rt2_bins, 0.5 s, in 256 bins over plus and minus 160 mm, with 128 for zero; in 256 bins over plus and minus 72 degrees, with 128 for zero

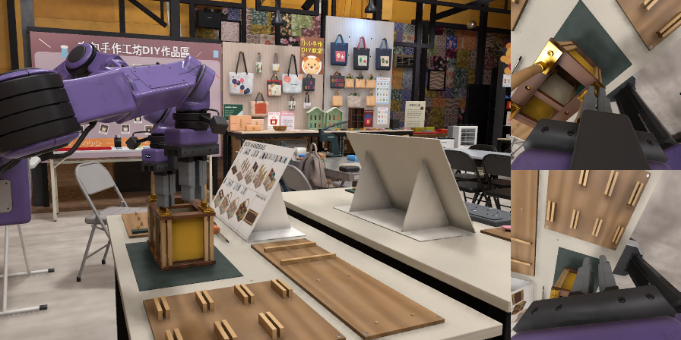R 405 -325 209, 0 0 -100, -92 -39 0, 15. L 403 -139 159, 0 0 -100, -88 -48 0, 8. Base. Camera 143 -1082 363, 46 88 -14, 89 -46 0

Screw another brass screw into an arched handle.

0 128 128 128 128 128 128 214 128 129 119 128 128 128 255 128 128 128
